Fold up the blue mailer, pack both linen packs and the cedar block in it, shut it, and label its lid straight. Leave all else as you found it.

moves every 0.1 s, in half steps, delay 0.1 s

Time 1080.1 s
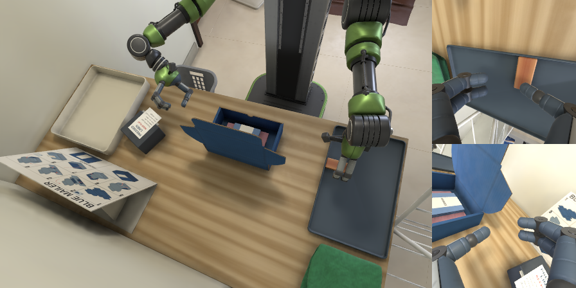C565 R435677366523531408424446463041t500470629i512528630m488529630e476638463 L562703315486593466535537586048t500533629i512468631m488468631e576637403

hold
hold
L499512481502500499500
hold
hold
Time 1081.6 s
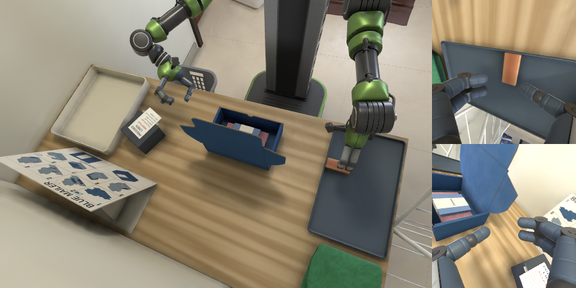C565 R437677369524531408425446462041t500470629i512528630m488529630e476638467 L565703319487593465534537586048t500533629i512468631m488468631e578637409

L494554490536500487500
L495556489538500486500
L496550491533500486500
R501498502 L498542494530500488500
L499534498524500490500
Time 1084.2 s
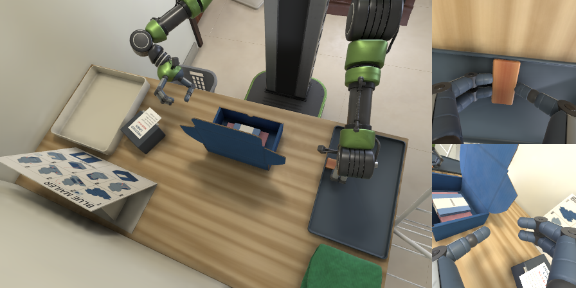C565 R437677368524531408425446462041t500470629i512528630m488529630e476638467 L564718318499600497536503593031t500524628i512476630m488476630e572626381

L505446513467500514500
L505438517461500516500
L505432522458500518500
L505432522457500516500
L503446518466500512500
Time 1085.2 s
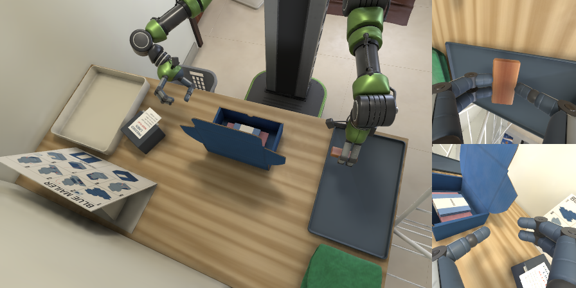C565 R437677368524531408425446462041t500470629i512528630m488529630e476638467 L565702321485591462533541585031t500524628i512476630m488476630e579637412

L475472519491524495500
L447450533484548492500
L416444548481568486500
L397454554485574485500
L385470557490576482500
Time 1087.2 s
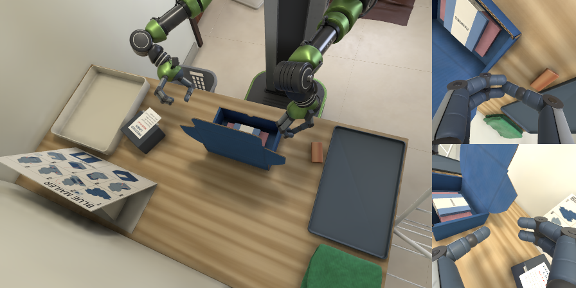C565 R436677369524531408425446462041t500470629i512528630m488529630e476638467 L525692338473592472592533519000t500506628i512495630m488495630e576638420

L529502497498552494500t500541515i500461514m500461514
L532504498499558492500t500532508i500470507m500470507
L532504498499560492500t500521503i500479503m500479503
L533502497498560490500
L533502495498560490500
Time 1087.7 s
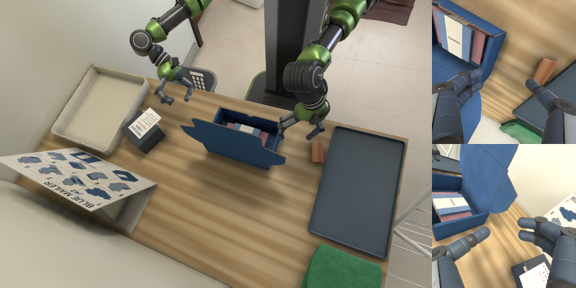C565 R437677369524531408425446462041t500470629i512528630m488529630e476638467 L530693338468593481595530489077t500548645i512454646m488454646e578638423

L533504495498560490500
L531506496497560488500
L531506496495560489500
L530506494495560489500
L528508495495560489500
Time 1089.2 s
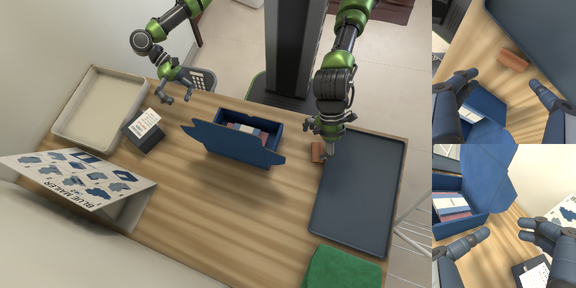C565 R437677369524531408425446462041t500470629i512528630m488529630e476638467 L546700333489599505521507403086t500552645i512449647m488449647e581638428

L518520490489556483500
L516518491489550485500
L511512495492534490500
L507506497
L504502500497508499500
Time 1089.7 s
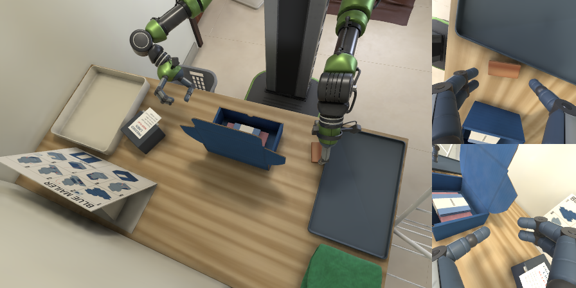C565 R437677369524531408425446462041t500470629i512528630m488529630e476638467 L549704331499600501490501400086t500552645i512449647m488449647e581638429

hold
hold
hold
L498518505
L497538508
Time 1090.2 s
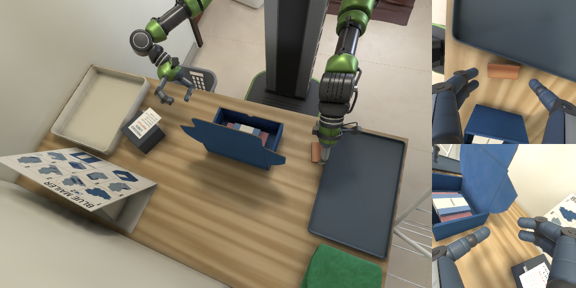C565 R437677369524531408425446462041t500470629i512528630m488529630e476638467 L549704331500600500487500401086t500552645i512449647m488449647e581638429

L497552508500502500500
L497552508
L498546505
L500538504
L502524504
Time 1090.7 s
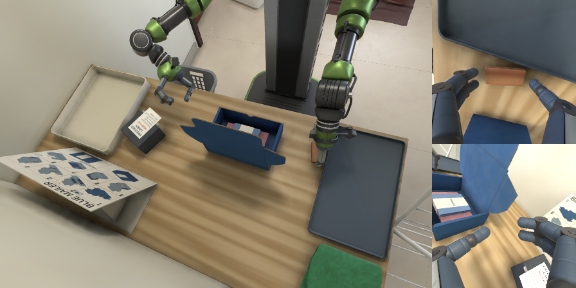C565 R437677369524531408425446462041t500470629i512528630m488529630e476638467 L548713332500600500486500401086t500552645i512449647m488449647e581638428

L501512502
hold
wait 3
L502500499
L502502499
L502504499
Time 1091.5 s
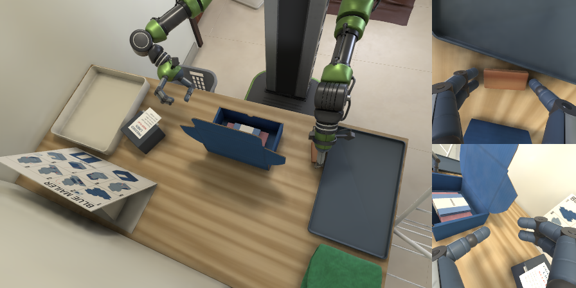C565 R437677369524531408425446462041t500470629i512528630m488529630e476638467 L548716332500600500486500401086t500552645i512449647m488449647e581638428

L502504499
L502504499
L503506501
L501498502
Lm500501500
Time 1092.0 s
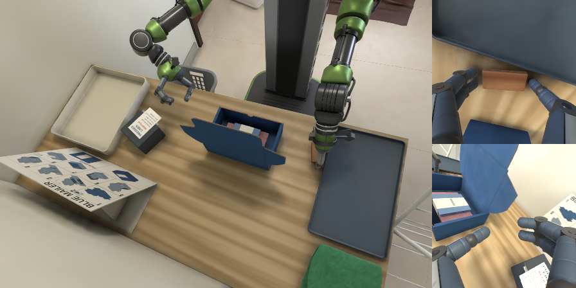C565 R436677369524531408425446462041t500470629i512528630m488529630e476638467 L548716332500600500486500401087t500552645i512448647m488448647e581638427

hold
hold
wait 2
L503500501t500494500i500505500m500505500
L504502498499500498500
Lt500494500i500505500m500505500
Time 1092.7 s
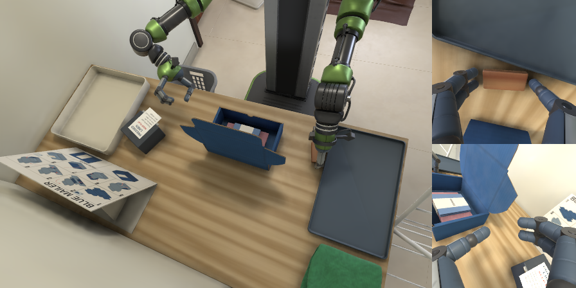C565 R437677369524531408425446462041t500470629i512528630m488529630e476638467 L548716332500600500486500401085t500551645i512449647m488449647e581638427

Lt500494497i500505500m500505500
Lt500494495i500505499m500505499
Lt500494494i500505498m500505498
Lt500499500i500501500m500501500
Lt500492501i500506501m500506501
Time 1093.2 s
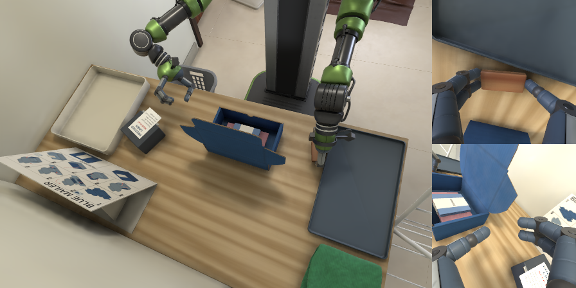C565 R437677369524531408425446462041t500470629i512528630m488529630e476638467 L549716332501600500486500401072t500543641i512454646m488454646e581638427

Lt500485500i500512501m500512501
L501498502t500480497i500517499m500517499
L499492503i500518499m500517499
L497482503t500481496m500518499
L494460502
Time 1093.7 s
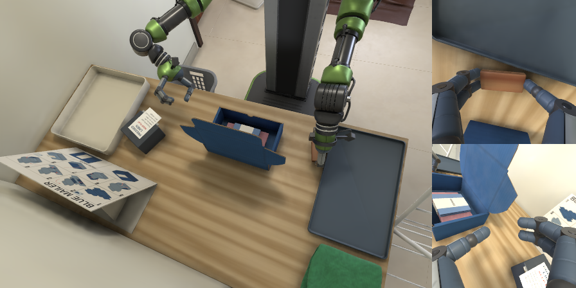C565 R437677369524531408425446462041t500470629i512528630m488529630e476638467 L549716332501600500486500401069t500541642i512454646m488455646e581638427

L493442503
L493426503
L495424504
L497442503
hold
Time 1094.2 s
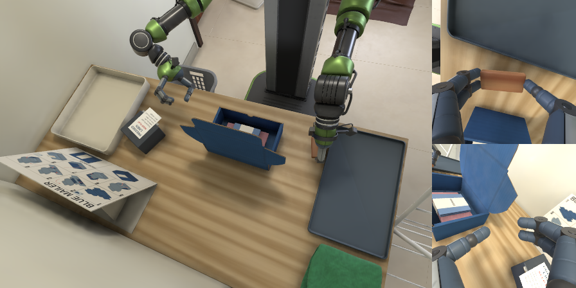C565 R437677369524531408425446462041t500470629i512528630m488529630e476638467 L547704332500600500486500401069t500541642i512454646m488455646e582638429

hold
hold
hold
hold
L477470507498504501500
L454446515497506499500
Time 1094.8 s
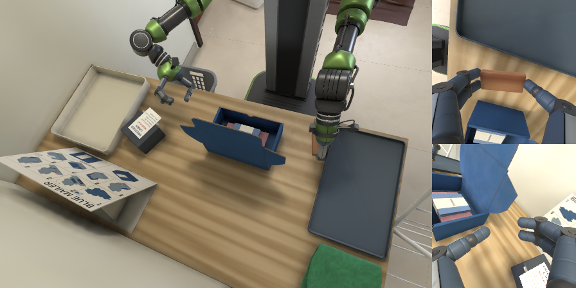C565 R437677368524531408425446462041t500470629i512528630m488529630e476638467 L547702332500600500486500401069t500541642i512454646m488455646e582638429

L425438523497510499500
L408450530500512500500
L395466533503514501500
L389480535503514501500
L387490536503514501500
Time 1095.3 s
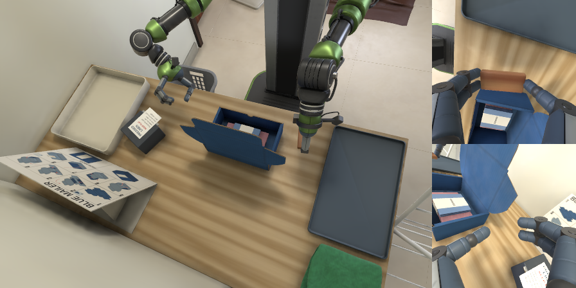C565 R437677369524531408425446462041t500470629i512528630m488529630e476638467 L534693336501600499480499402069t500541642i512454646m488455646e581638428

L386496534503514501500
L386502534501514502500
L384504533501514502500
L384508533501514502500
L385510531501514502500
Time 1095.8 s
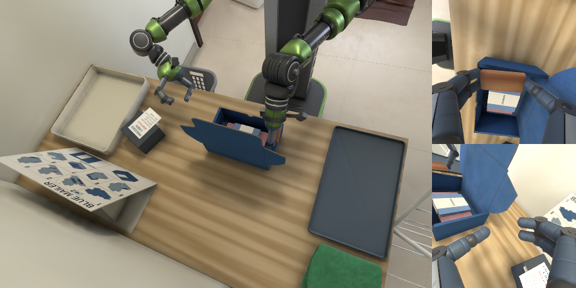C565 R436677369524531408425446462041t500470629i512528630m488529630e476638467 L509692343501600500469500405069t500541642i512454646m488455646e574638420

L385512531501512502500
L390514528498512501500
L420528521
L454542510
L481554501501502502500
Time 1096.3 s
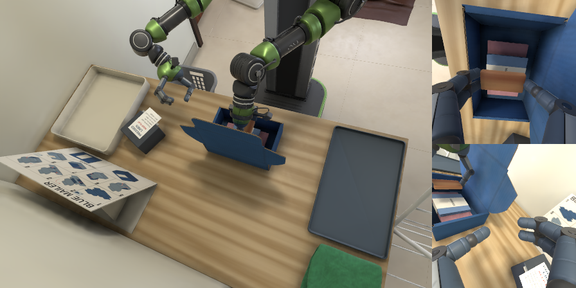C565 R436677369524531408425446462041t500470629i512528630m488529630e476638467 L489695347501600500463500407069t500541642i512454646m488455646e565636415

L495556498
L500548496
L502538499
L502528499
L503522501
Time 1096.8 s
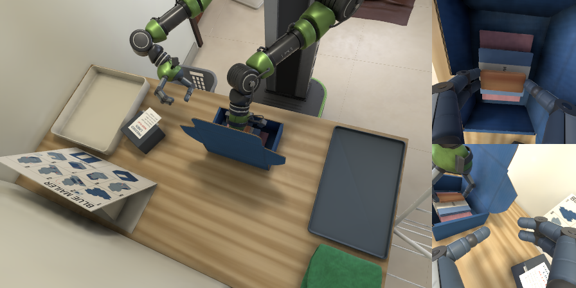C565 R436677369524531408425446462041t500470629i512528630m488529630e476638467 L487705347500600500462500408069t500541642i512454646m488455646e563636414

L501514502
hold
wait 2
Lt500486498i500514499m500513499
L503502501t500495500i500505500m500504500
Lt500501501i500499500m500499500
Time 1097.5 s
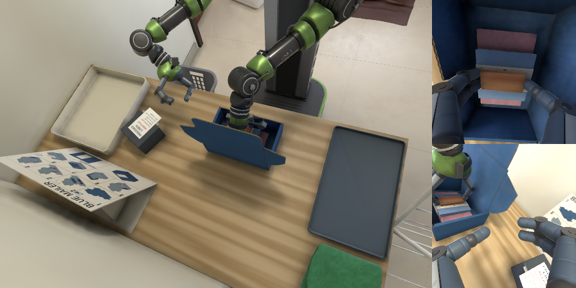C565 R436677369524531408425446462041t500470629i512528630m488529630e476638467 L487708347500600500462500408070t500541642i512454646m488455646e562636413

Lt500502503i500498500m500498500
L503502501t500502503i500496500m500497500
Lt500503502i500495500m500495500
Lt500508501i500493500m500493500
Li500493500m500493500
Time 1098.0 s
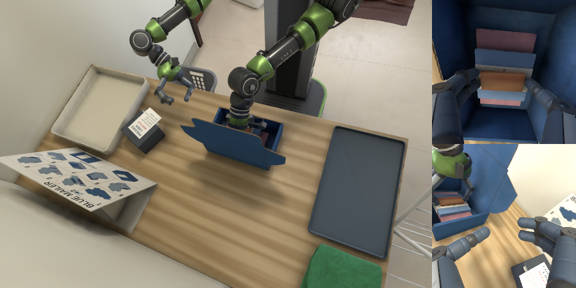C565 R436677369524531408425446462041t500470629i512528630m488529630e476638467 L487708347500600500462500408078t500546645i512450646m488452646e562636413

Li500499500m500494500
Li500502500m500500501
Lt500502500m500503500
L501496502t500502500
L503488501
L503466501i500501500
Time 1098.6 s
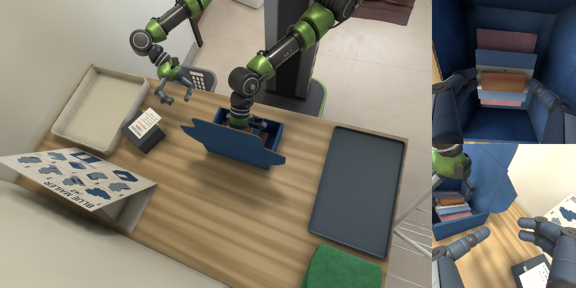C565 R436677369524531408425446462041t500470629i512528630m488529630e476638467 L487708347500600500462500408086t500552646i512448646m488448647e562636413

L503444503
L502426506
L503422507t500499500
L502440506
hold
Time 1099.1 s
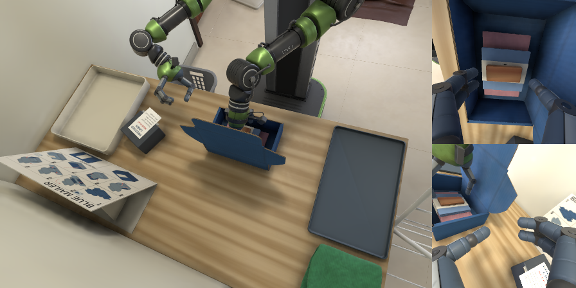C565 R436677369524531408425446462041t500470629i512528630m488529630e476638467 L487698348500600500462500408087t500553646i512449646m488449646e564636414

hold
hold
hold
L503498501
L505496502503496501500t500496500i500505500m500505500
L524486505520472511500t500488493i500513493m500512493
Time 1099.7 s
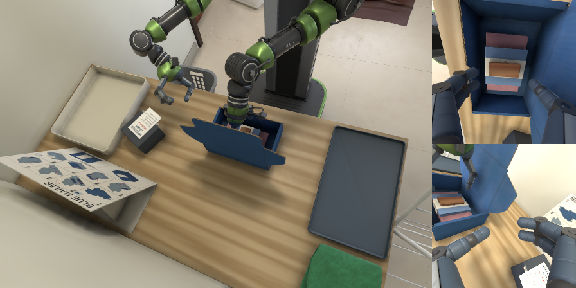C565 R436677369524531408425446462041t500470629i512528630m488529630e476638467 L487694348500600500462500408086t500552646i512449646m488449646e564636415

L545474509537444521500t500488492i500512492m500512492
L563466511554422530500t500486486i500514486m500514486
L571462509561412531500t500490492i500507494m500508494
L575464503563408532500t500496499i500503499m500502499
L576464494563406532500t500499496i500501496m500501496
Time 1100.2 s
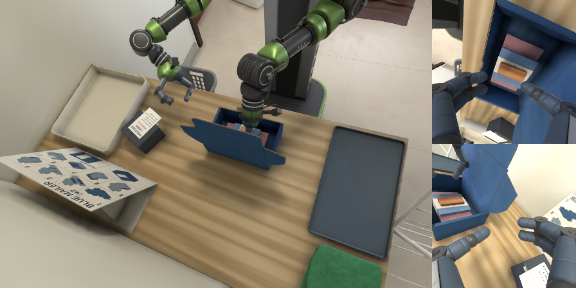C565 R436677369524531408425446462041t500470629i512528630m488529630e476638467 L494690350483596521494520402049t500534633i512467634m488468634e568637415

L576468485563406532500t500498496i500503496m500502496
L578470478562406530500m500503496
L576474475562406530500t500499499i500500499m500500499
L576476470562406528500t500499500i500501500m500502500
L574478469562406528500
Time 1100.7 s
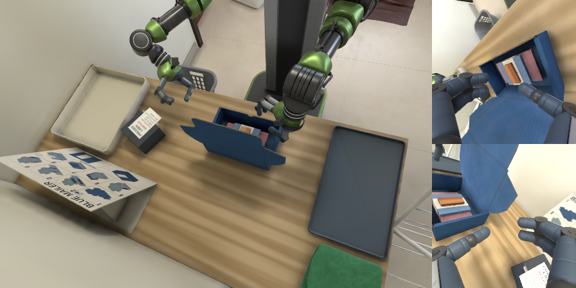C565 R436677369524531408425446462041t500470629i512528630m488529630e476638467 L508683347444576535541561432044t500531630i512470631m488470631e574637415

L572480465562406528500
L568484461562406528500
L564486456562408530500
L561488453562408530500
L556490448562410530500
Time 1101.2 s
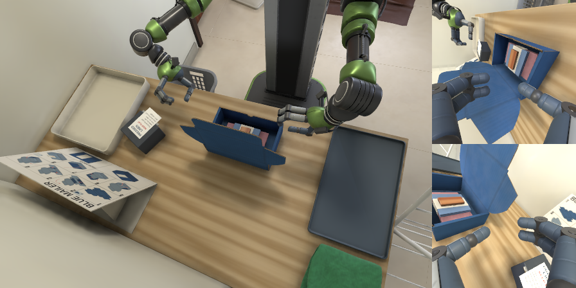C565 R437677369524531408425446462041t500470629i512528630m488529630e476638467 L521679340415550515550587496042t500530630i512470631m488471631e578638416

L551494446562412530500
L545496442564412529500
L542500439565414531500
L538500436565414531500
L536500435566416533500
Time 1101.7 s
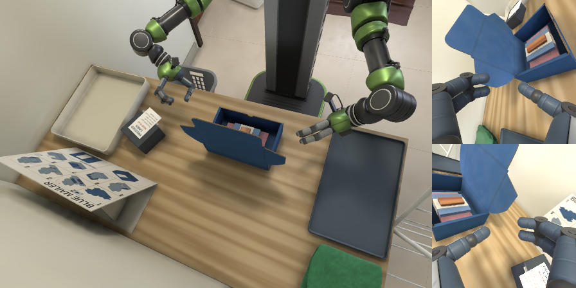C565 R437677369524531408425446462041t500470629i512528630m488529630e476638467 L530677328408532477516582555042t500530630i512470631m488471631e580638417

L533500439563422532500
L525500457547444524500
L516500476528468514500
hold
hold
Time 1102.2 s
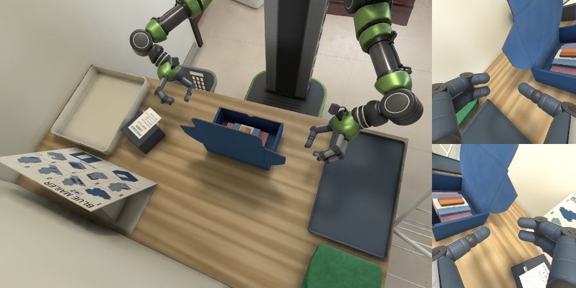C565 R437677368524531408425446462041t500470629i512528630m488529630e476638467 L536678316420531449471556578042t500530630i512470631m488471631e581638417

hold
hold
R481502471500504496500 L490504496510500509500
R465506443500510489500 L477508492521500519500
R465512428502510478500 L466512486530502526500
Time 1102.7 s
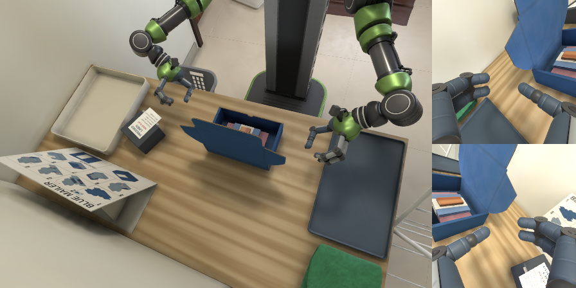C565 R435677367524530408424447463041t500470629i512528630m488529630e476638467 L536678316420530448468551580042t500530630i512470631m488471631e581638416

R478518431503508466500 L463514483535502531500
R496522443505502459500 L461516484537502532500
R505522455504500457500 L462516486537502532500
R512522462503500455500 L462516486537502532500
R516522465503500455500 L460514488535502531500
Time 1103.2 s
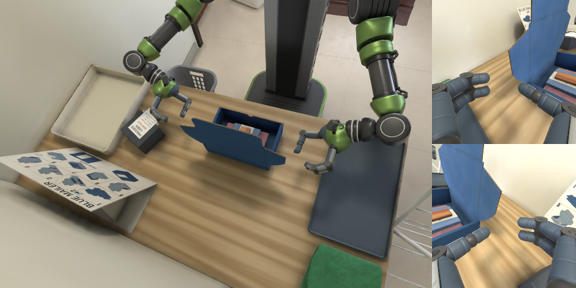C565 R432681354527527408413467465041t500470629i512528630m488529630e464636456 L528681312414525456461524589042t500530630i512470631m488471631e581636405

R518524464502498454500 L454512493531502528500
R518524464503498455500 L450510499524502522500
R526520463502498462500 L460506502
R534514466503500471500 L476504504508500508500
R531508476501500482500 L491500504
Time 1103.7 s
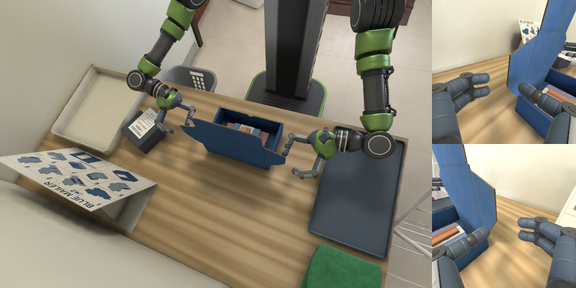C565 R436686347535519408407494464041t500470629i512528630m488529630e455632446 L519683311410518461460502592042t500530630i512470631m488471631e580632394

hold
hold
R503498501499500498500
hold
hold
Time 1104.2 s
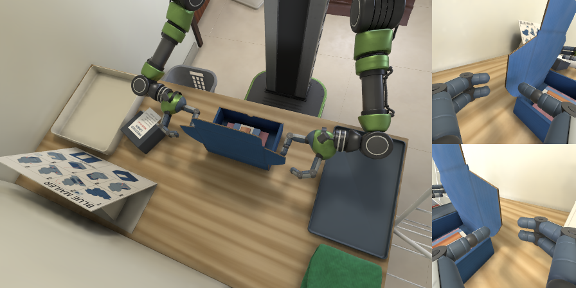C565 R439687344536517408407500464041t500470629i512528630m488529630e453631442 L518684312410517460460500592042t500530630i512470631m488471631e579632393

hold
hold
hold
R510498498t500505500i500495500m500495500 L492498506t500495500i500505500m500505500
R519498494500498500500 L482498508500502500500
R526498489t500505500m500495500 L474498511t500495500i500505500m500505500
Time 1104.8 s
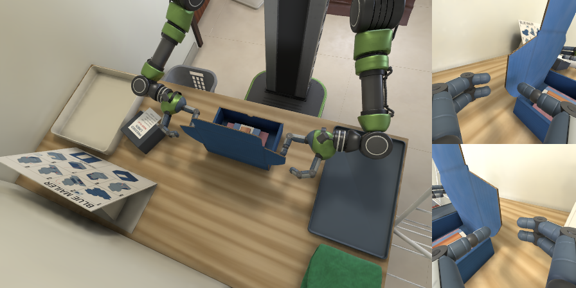C565 R440687344536517408407500464037t500473629i512526630m488527630e453631442 L518684312410517460460500592037t500528630i512473631m488474631e579632393

R530498488t500505500i500496500m500495500 L472498512t500495500i500506500m500505500
R530498488500498500500t500505500i500496500m500495500 L472498512500502500500t500495500i500505500m500505500
R528498488500498500500t500505500i500496500m500495500 L472498512t500495500i500506500m500505500
R520498492t500505500i500496500m500495500 L480498508500502500500t500495500i500506500m500505500
R514498496500498500500t500505500i500496500m500495500 Lt500495500i500506500m500505500
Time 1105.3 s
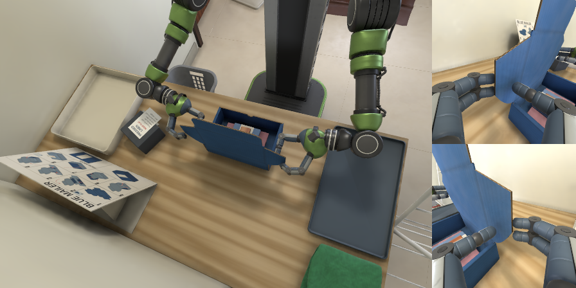C565 R445687341537517409407500462023t500480629i512520630m488520630e455631442 L512684313409517462461500592022t500520630i512481631m488481631e578633394

Rt500505500i500496500m500495500 Lt500495500i500506500m500505500
Rt500505500i500496500m500495500 Lt500495500i500506500m500505500
Rt500505500i500496500m500495500 Lt500495500i500506500m500505500
Rt500505500i500496500m500501500 Lt500499500i500506500m500506500
Rt500501500i500496501 Li500506499m500500499
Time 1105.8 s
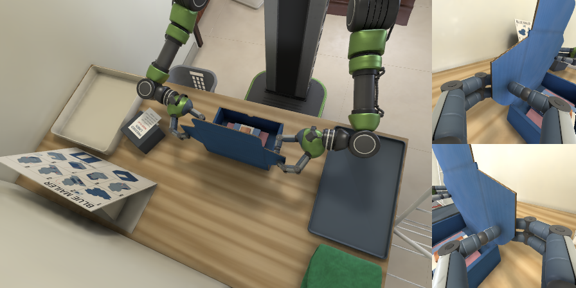C565 R446687341538517409408500462009t500488630i512514630m488514631e456631442 L511684314409518462462500592008t500514630i512490631m488488632e577633394

Rt500499500i500496501m500501500 Lt500496497i500502498m500503498
Rt500503498i500499499m500497499 Lt500489493i500505496m500506496
R501500502500502500500t500510494i500495496m500492496 L500500504500498500500t500484489i500509493m500511493
R506500508500514500500t500515490i500491494m500488494 L502500510500486500500t500485490i500511493m500512493
R511498515500528500500t500514490i500489493m500488494 L503500518500472500500t500488493i500512493
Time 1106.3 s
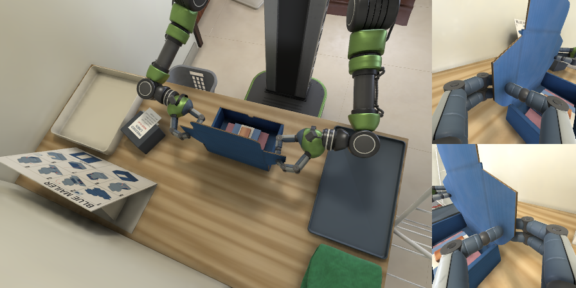C565 R446687341538517409408500462003t500492627i512511630m488513630e456631442 L511684314409518462461500592001t500509626i512492630m488491629e577633394

R515498520500540500500t500512492i500488493 L504498524500460500500i500512493m500510495
R518498523500546500500 L503498529500454500500
R520498522500548500500t500512493m500490495 L500498530500452500500t500488493
R524498520498548501500m500490495 L496498532500452500500
R527498517497548499500 L492498532499452503500
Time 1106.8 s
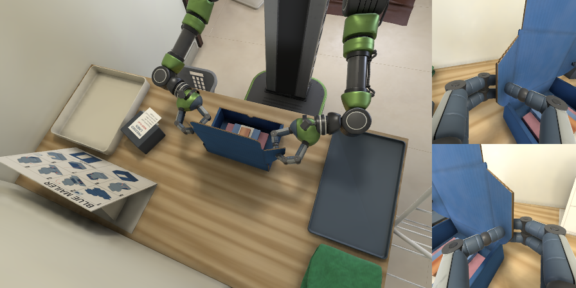C565 R449687344513518403401500486000t500493627i512509629m488510629e468637456 L511683318422518440439501580000t500508627i512493630m488492629e578637412

R530496516497548499500 L490498532499452503500
R533496512499548498500 L486498534499452503500i500512492m500510495
R533498512499548498500 L485498532500452500500
R534498510500546500500 L483500531500454500500
R534500508498544501500 L482502529500456500500
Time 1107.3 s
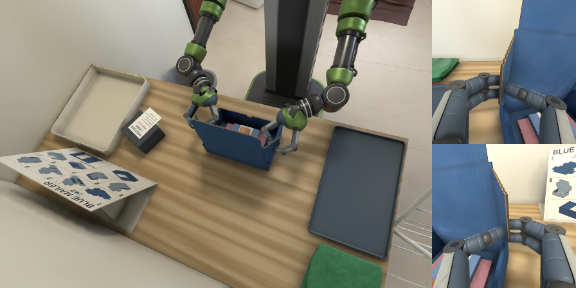C565 R454686346482517403402500518000t500495626i512509628m488510628e480638471 L510683323445518419417500556000t500507626i512494629m488493629e582638431

R532502504498536501500 L481504527498464501500
R531504502500526500500 L481506527500474500500
hold
R516502502
R509502501500502500500 L495502509500498500500
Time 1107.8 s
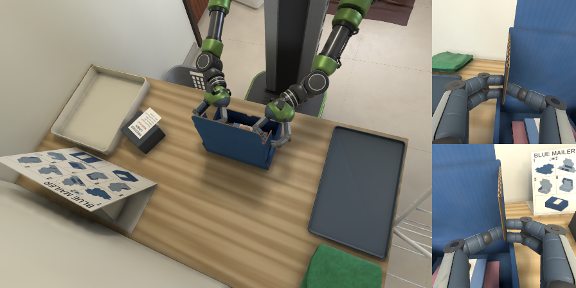C565 R458687347463517409407500538000t500494627i512509628m488509628e481638479 L507684327462517409408500539000t500508627i512493629m488493629e587638436

hold
hold
hold
hold
R509506505i500491496 L498508512t500490494i500511494m500508496
R513512510t500509494i500492497m500493497 L498514522t500492496i500510495m500507497
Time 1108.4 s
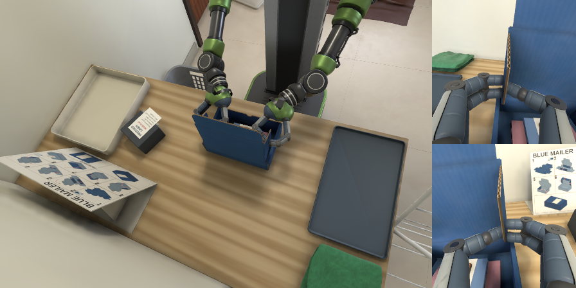C565 R458687347462517409408500539000t500494627i512510628m488509628e481638479 L507684327463517409407500538000t500508627i512493629m488493629e587638436

R517518515t500508495i500493498m500494497 L501520528t500493496i500509495m500506497
R518522516t500507496m500494498 L502524530t500493496i500508496m500505497
R516526517t500506496m500495497 L503528529t500494496m500504497
R513528516t500506496m500495497 L505532528
R511528515i500492497m500495497 L506534526t500495497
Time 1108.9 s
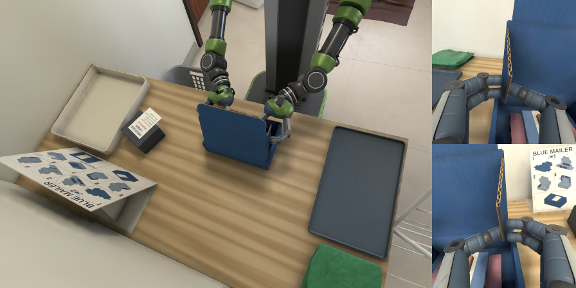C565 R461690350462517409408500539000t500494628i512511630m488510630e481638480 L508687332463517409407500538000t500509628i512492629m488493630e589637438

R508530514t500505496i500492497 L507536523m500504498
R505528513t500505497i500493498 L508536518i500508497
R503526512i500492497m500496498 L509536516m500503498
R498520510 L513530510
R493516509 L515524505
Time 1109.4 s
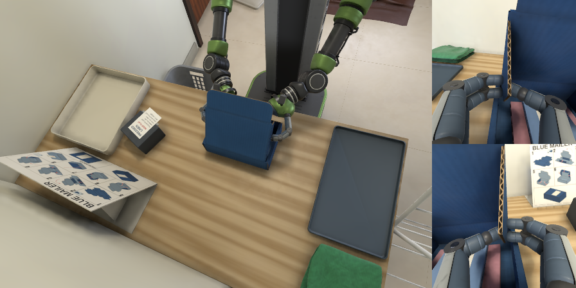C565 R462695353462517409408500539000t500494628i512511630m488510630e481638480 L509693335463517409407500538000t500509628i512492629m488493630e589637438

R493508505
L507510501
R498500501
Ri500495498
hold
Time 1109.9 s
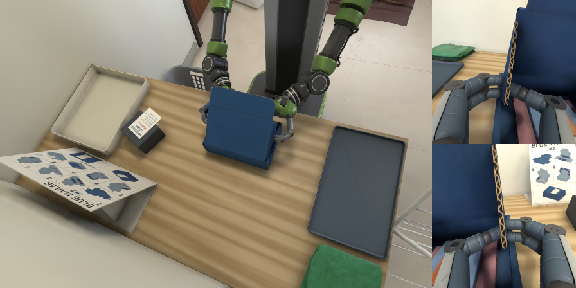C565 R460697354462517409408500538000t500494628i512509629m488510630e481638480 L511695336462517409408500538000t500508628i512493629m488492630e589637438

hold
Rt500506496i500494498m500494496 L503508501t500497498i500504498m500503498
R502502499t500511492i500491495m500490493 L503510501t500499499i500502499m500501499
Rt500512491i500490495m500489492 L503512501t500501500i500499500m500499500
R501504502t500512491i500489495m500488492 L504512505t500502500i500498500m500498500
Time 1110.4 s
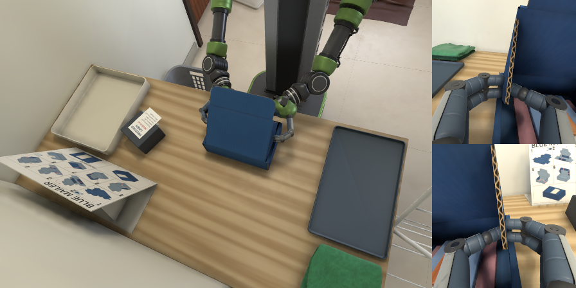C565 R460697354462517409408500538000t500495628i512509629m488510630e481638480 L511696336462517409408500538000t500509629i512493629m488492630e589637438

Rm500488493 L508508518t500503500i500496500m500496500
R502506504 L515504535t500504500i500496500m500495500
R502508504 L521502550t500512500i500488501m500488500
L525500555t500519500i500480501m500481500
R502508504502498499500 L532498550t500524510i500474511m500476510
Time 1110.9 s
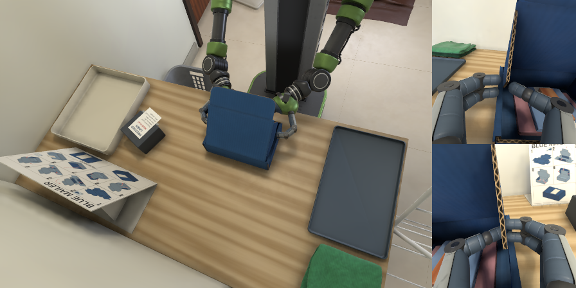C565 R460697354462517409408500538000t500495627i512509629m488509630e481638480 L513697341462517409408500538018t500519629i512484630m488483630e590637441

L540496540t500523516i500474516m500475516
L554492521t500523513i500475513m500476513
L568490502
L575482482t500509502m500492502
L576478468494500496500
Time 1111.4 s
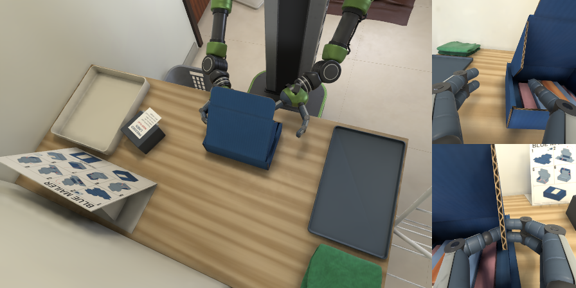C565 R460698354463517409407500538000t500495627i512509629m488509630e481638479 L523696346462517409408500538086t500552645i512449646m488449646e594635449

L558466456472512479500
L536454452446524458500
L515442453423538441500
L504434457413546432500
Rt500512492m500488492 L496432469409552432500
